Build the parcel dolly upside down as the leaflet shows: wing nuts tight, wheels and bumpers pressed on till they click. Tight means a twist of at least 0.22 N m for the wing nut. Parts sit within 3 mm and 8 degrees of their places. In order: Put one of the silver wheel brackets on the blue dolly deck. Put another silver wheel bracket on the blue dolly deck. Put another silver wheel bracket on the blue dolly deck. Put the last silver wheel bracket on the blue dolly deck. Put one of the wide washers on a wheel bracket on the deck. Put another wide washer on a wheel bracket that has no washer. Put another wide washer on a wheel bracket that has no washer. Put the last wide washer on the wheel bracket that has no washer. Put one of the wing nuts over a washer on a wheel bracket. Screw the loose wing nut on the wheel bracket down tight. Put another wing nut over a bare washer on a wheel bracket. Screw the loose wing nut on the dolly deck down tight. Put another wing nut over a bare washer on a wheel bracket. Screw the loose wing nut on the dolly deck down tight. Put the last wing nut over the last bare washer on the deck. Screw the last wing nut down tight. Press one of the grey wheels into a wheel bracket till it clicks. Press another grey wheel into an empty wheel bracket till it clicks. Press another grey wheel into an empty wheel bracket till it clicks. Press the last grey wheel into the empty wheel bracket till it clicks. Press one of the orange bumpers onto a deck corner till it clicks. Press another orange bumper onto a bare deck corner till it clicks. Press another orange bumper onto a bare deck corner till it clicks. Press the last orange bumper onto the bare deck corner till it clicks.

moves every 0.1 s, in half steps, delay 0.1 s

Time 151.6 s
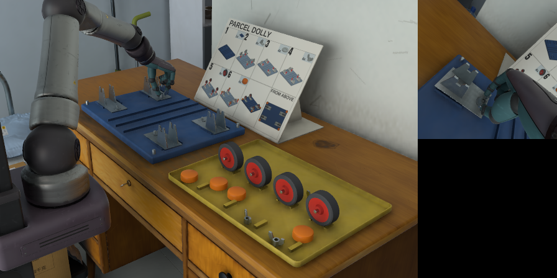C526 R460654654502600497580500560006t513534623i516566624m507544568r490542560l478540555e413566558

R501498496507554505500t503508498i500496499
R501498496510554503500i500497499m500500499r500500499l500501499
R501498496510554503500t504507498i500496499m500501498r499501498l500501498
R501498496510552501500t504506499i500498500
R501498496506542501500
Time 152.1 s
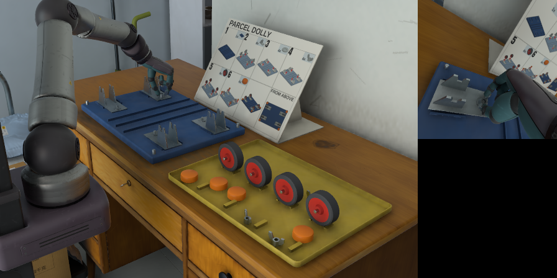C526 R460654654499600503596500528006t511534623i516565624m507544566r490542559l478541553e407571562

R501498496504532501500m500500499r500500499
R501498496504524501500t505501499
R501498496504520501500t505499500i499500500r500499500
R501498496504518501500t505499500i499501500m500500502r500499502l501500501
R499498496504518501500i499500500l501499502
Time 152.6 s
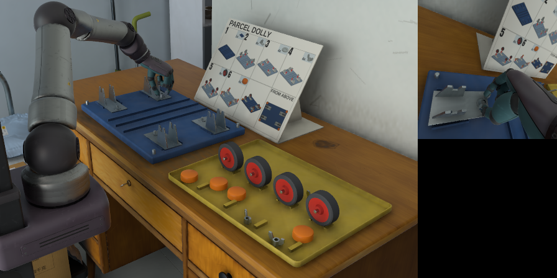C526 R460654654500600507600499508008t510532623i517565625m507544565r490542558l478541553e405575565

R499498496502518500500t505503500i499498500
R499498496502520500500t505504499i499497499m500500499r500501499l500500499
R499498496504520501500t505505499i499496499m500500498r500501498
R499498496504520501500t505502499i499499499
R499498496504518501500t505502500
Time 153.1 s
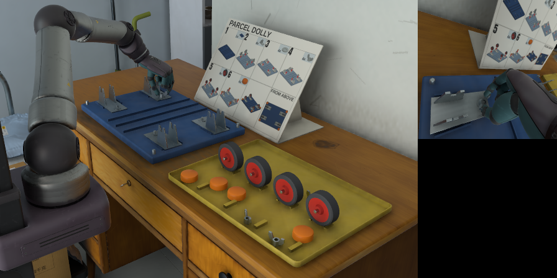C526 R460654654501600509600500496007t510533623i516565625m507544566r490542559l478540553e404577566

R499498496502518500500i499498500
R499496496502518500500t506507499i500494499
R499498496504520501500t506510497i500490497m500500499r500501499l500501499
R499498496504520499500t506507498i500493498m500500498r500501498
R499498496504520499500t506504499i500497499l500501498
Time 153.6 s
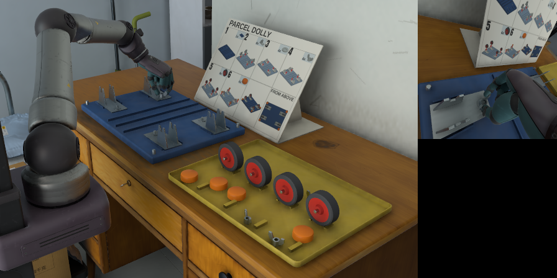C526 R460654654502599511599500484006t510533623i517564624m507544565r490543558l478541552e404579568

R499498496504518499500t506503500l500500499
R499498496504520501500
R497498495504530499500t507505499i499496499
R497498495506540499500t507505499
R497498495506538499500t507504499
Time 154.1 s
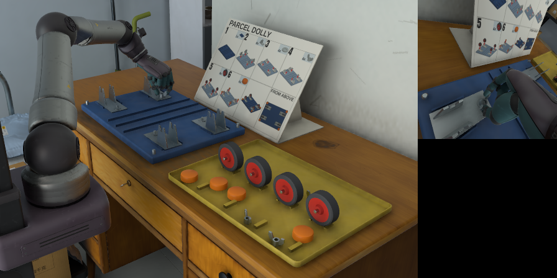C526 R460654654505599513595499469007t509533623i517564625m507544563r490543556l478541551e403582570

R497498495504532499500i499496499
R497498495502524500500
R497498495502522500500t508505500i499495499
R497498495502520500500t508506499i499494498m500501499r500500499
R497498495502520500500
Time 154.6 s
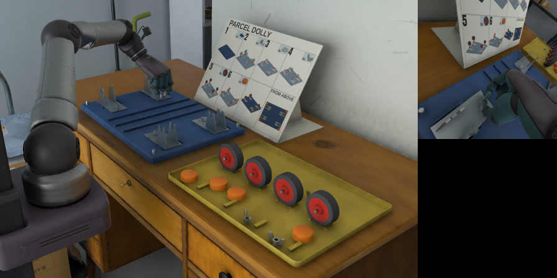C526 R460654654508599514588500452006t508533623i518564625m507544563r490543556l478541551e405588573

R499498496500498500500i499495498
hold
hold
hold
hold
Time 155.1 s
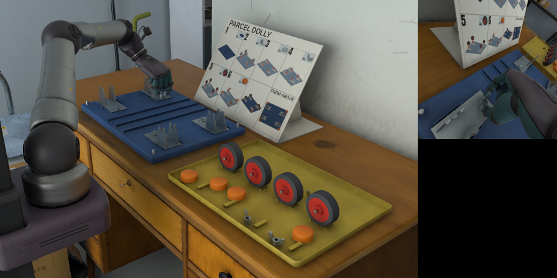C526 R460654654508599515588500452006t508533623i517564624m507545563r490543556l478541551e405588573

R499496496500488500500t508505499
R499496496500476500500t507501500i499498500m500499503r500499502l501500501
R499496496500466500500t507495501i498503501m500498507r500499503l501499503
R499494494500460500500t506490502i498506501m499499506r500498508l501497506
R499490496502460500500t506490502i498507501m499499508r500499505l501498507
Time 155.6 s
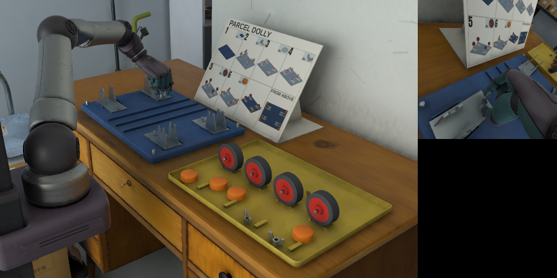C526 R460654654506599515593499464009t510531623i516565625m507544568r490542559l478540553e403585571

R499490494502462500500t505492501i498507500m500500503
R499490496500472500500t504495500i499504500m500500502r500500502l500500502
Rt501499500i500501500m500500502r500500502l500500501
R498496498500492500500t499501500i500499500m500500502r500500502
Ri500498500r500500502
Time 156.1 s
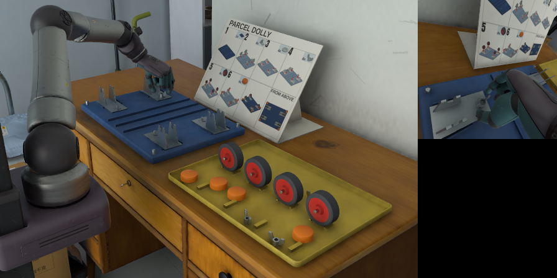C526 R460652653503599516599500483022t516521624i515573625m506543573r490541565l479539559e402577566

hold
hold
R503474496
R509450491
R536436471500496500500
R566440446498490500500t500506500i500494500
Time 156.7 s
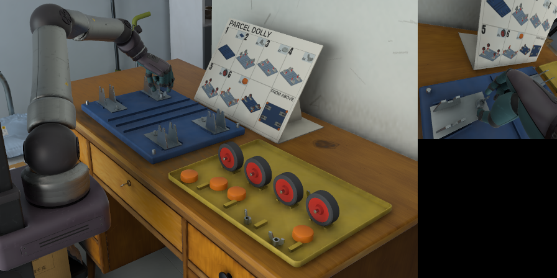C526 R460650653503599516599500484020t515522625i515571625m506543574r490541566l479539560e402576565

R593458424498486500500t500504499i500496499
R607476412496484499500t501516496i502485496m500500498r500500498l500501498
R616488407496484499500t500504500i500496500m500500501r500499500l500501500
R618494405496484499500l500500501
R618496403496482499500t499498502i499501502r500500501
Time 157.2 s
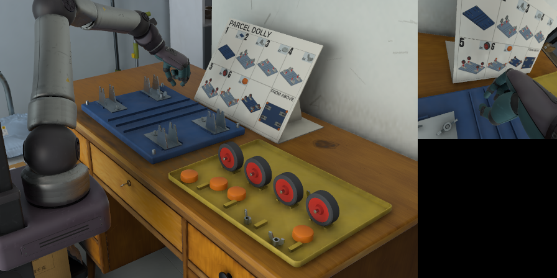C526 R477642640501599515600500493003t516534623i516560624m506543573r490540565l478539559e409565556

R618498403496482499500t500503499i500496499m500501500
R616498403496482499500t502519494i503481493m500500498r500501498l501500498
R616498401496482499500t501507498i501494498m500500499r500500499l501500499
R613498396498482500500t501512496i502489496m500500497r500500498l500500498
R610498392498482500500t499492502i498509503m500500501r500500501l500500501
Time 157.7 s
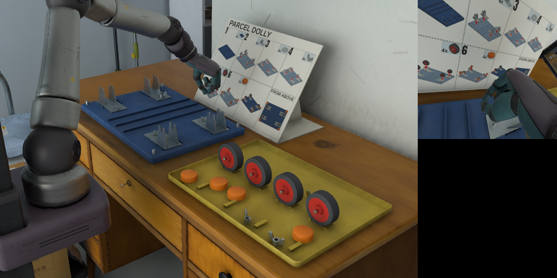C526 R501642621500599512600500505000t516540622i517552622m507543573r490540565l479539559e420557548

R604498389498484500500t499495502i499506502m499500500r499500500l500501500
R600498384496484499500t499493503i498508503m500500502r500500502l500500501
R595498380496482499500m500500501r500500501
R592498375496482497500i500502501
R586498372496482497500
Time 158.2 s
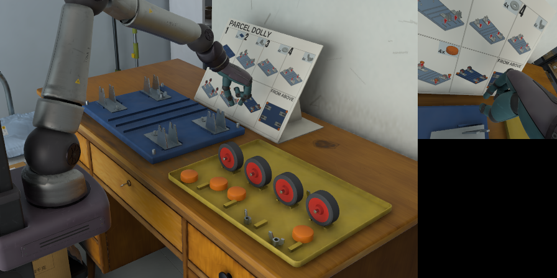C526 R521642600498600509599500517004t515533624i515561626m506543574r490540566l479539559e433552537

R580498370496482497500
R573498367496482499500
R569498364498482500500
R563496361498484498500
R558496356498484498500
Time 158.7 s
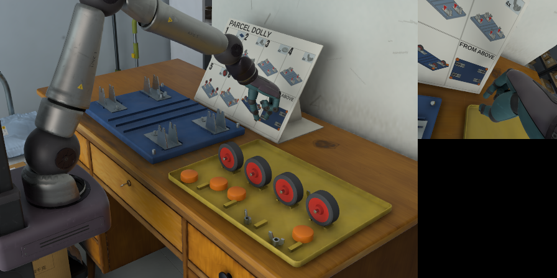C526 R537642574498600506596500529004t515533625i516561626m506543574r490540566l478539559e444549522

R552498356496484497500
R548498355496482497500
R546498353496482497500
R542498352496482497500
R542498352498484498500
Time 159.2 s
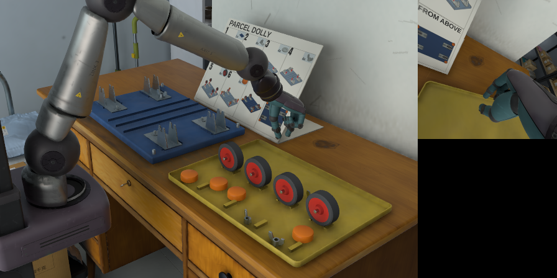C526 R548642546499600504592500540004t515533625i516561626m506543574r490540566l478539559e452548504

R540498352498484498500
R540500352498484498500
R540502354496484497500
R539514360496484497500
R536528372496484499500
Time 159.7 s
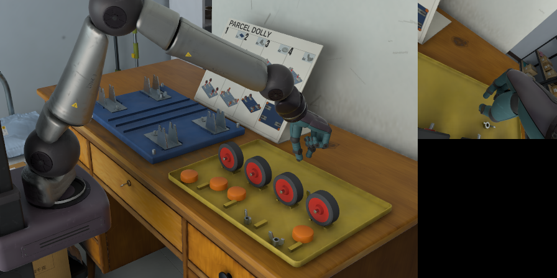C526 R557642517500600502587499550004t515533625i516561626m506543574r490540566l478539559e457551487

R525546404
R514554441
R503544474
hold
R498508498500500498500
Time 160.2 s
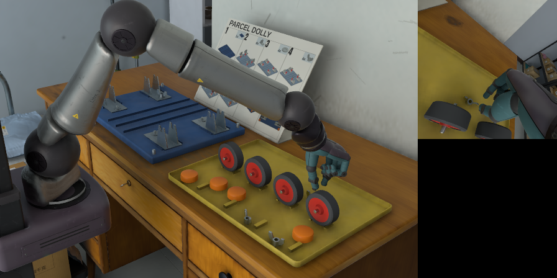C526 R562650499499600500583500556004t515533625i516561626m506543574r490540566l478539559e463557477

hold
hold
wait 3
R496500499
R496500501
hold
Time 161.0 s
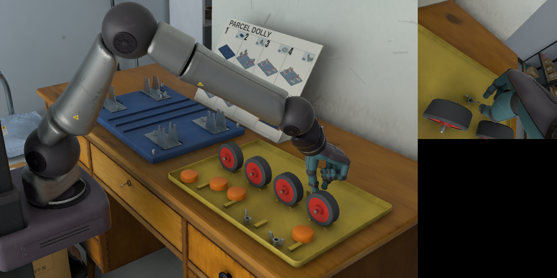C526 R562651499500600500583500556004t515533625i516561626m506543574r490540566l478539559e464557476

hold
hold
hold
R498512500
R498526502
R498536502
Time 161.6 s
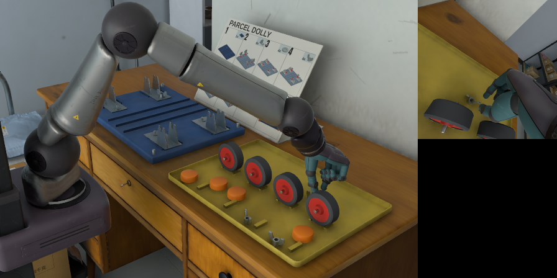C526 R562653499500600500583500556004t515533625i516561626m506543574r490540566l478539559e464557476

R498538502
R498526500498498500500
hold
hold
R498500500500500500500
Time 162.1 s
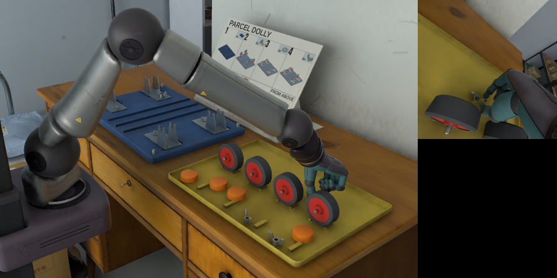C526 R562658499500600500582500557004t515533625i516561626m506543574r490540566l478539559e467560475

Rt500507500i500494500
hold
Rt500507500i500494500
Ri501495499
Rt501506498i501493498m500500499r500500499
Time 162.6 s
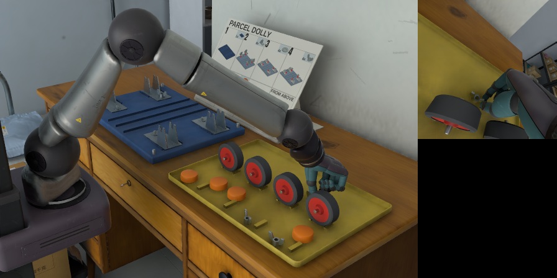C526 R562659499500600500583500556000t515539625i516556626m506543574r490540566l478539559e467560475

Rt501510496i502490496m500500497r500500497l501500497
Rt502511495i502490496
Rt501512496i502489496m500500497r500500497
Rm500500497r500500497l501500498
Rm500500497l501501498
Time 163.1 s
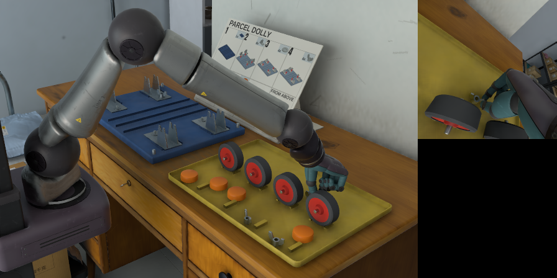C526 R562659499500600500583500556000t515540624i517554626m506544570r490540562l479539556e467560475

Rm500500497r500500497l500500498
Rt502511496m500500497l500500498
Rm500500497r500501497l500500498
R498494500
R498474502m500500497l500501498
